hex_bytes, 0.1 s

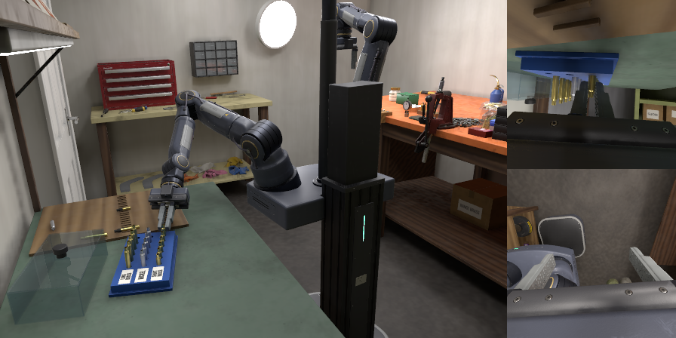R 378 139 1771, 0 100 0, 88 0 48, 110. L -270 497 1022, -4 50 -87, 100 -1 -4, 10. Base. Camera 547, -1 31 95, 100 4 0

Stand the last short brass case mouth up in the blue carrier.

8008008008008008000008137FE80C800800800D1C800800800
